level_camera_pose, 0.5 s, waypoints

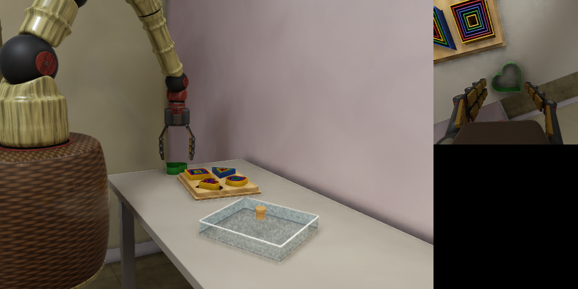R -144 386 1497, 0 100 -1, -99 0 -15, 93. Base. Camera 446, 0 22 98, 100 -2 0
R464596624500600499401500485093 B500500500

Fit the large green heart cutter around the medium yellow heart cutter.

R464604624500600500401500486093
